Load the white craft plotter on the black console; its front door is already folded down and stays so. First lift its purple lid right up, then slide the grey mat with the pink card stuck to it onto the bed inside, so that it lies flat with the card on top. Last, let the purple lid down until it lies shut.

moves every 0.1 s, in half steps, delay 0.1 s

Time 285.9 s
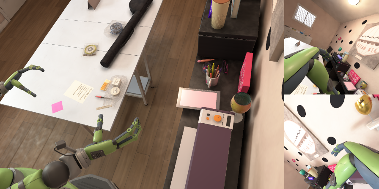C556 R453666334530526592595490472118t515472641i523610644m506610644e333653236 L333706414592539493482524405118t515527641i523390644m506390644e229644329

hold
L501498498
R504500502502500501500
R507502504503500504500
R513504509506502506500
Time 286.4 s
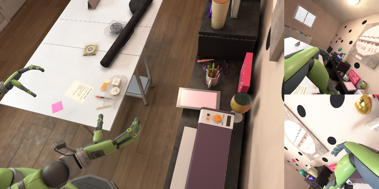C556 R453666334530526592595490472118t515472641i523610644m506610644e333653237 L333706414592539493482524405118t515527641i523390644m506390644e229644329

R518508514509502509500
R525510518512502511500 L500500500
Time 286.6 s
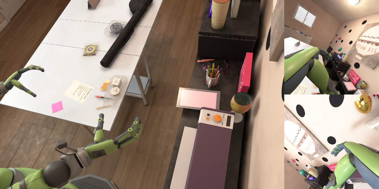C556 R453666335530525592596492472118t515472641i523610644m506610644e334652237 L333706414592539493482524405118t515527641i523390644m506390644e229644329

R530514520516504513500
R537518524518504517500
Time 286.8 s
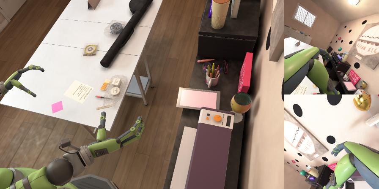C556 R455667337529523593596496471118t515472641i523610644m506610644e337651238 L333706414592539493482524405118t515527641i523390644m506390644e229644329

R540522528521506520500
R545526531524506522500
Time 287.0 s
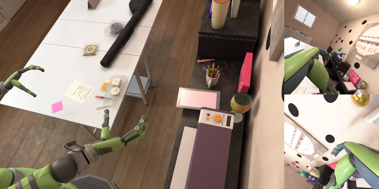C556 R458668339530520593595501470118t515472641i523610644m506610644e340649240 L333706414592539493482524405118t515527641i523390644m506390644e229644329

R551532532525508525500
R556538532527510526500
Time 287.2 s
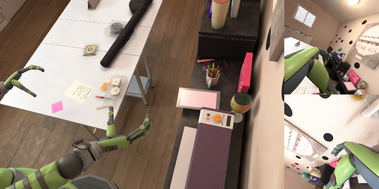C556 R462670341530515594594510468118t515472641i523610644m506610644e345646242 L333706414592539493482524405118t515527641i523390644m506390644e229644329

R560544532530512529500e575474542
R563550531531514530500e580476545
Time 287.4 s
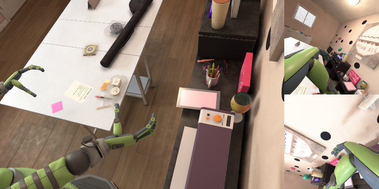C556 R467673344531510594592520467118t515472641i523610644m506610644e352644244 L333706414592539493482524405118t515527641i523390644m506390644e229644329

R565558530533516531500e587478546
R569568528534518534500e594482545
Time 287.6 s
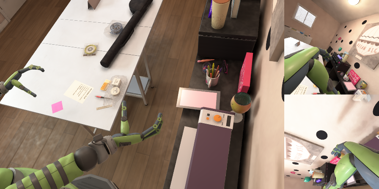C556 R472677347534504594589531466118t515472641i523610644m506610644e358642248 L333706414592539493482524405118t515527641i523390644m506390644e229644329

R570576526536520535500e600488546
R570584521535522537500e602494547
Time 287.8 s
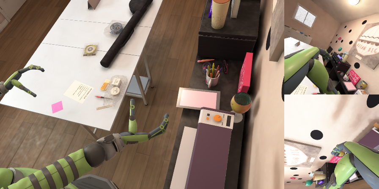C556 R479682350539498592583543465118t515472641i523610644m506610644e366640252 L333706414592539493482524405118t515527641i523390644m506390644e229644329

R568592516535526537500e604500546
R566598512535528537500e606506547
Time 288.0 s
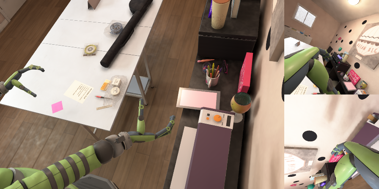C556 R485689352545493589576556466118t515472641i523610644m506610644e375639256 L333706414592539493482524405118t515527641i523390644m506390644e229644329

R564606507535530537500e609512547
R560614502535532537500e610518545
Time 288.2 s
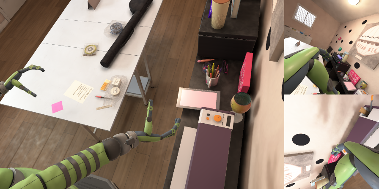C556 R490695353551490585568565466118t515472641i523610644m506610644e385640260 L333706414592539493482524405118t515527641i523390644m506390644e229644329

R554618497533534536500e608524544
R548622491531536535500
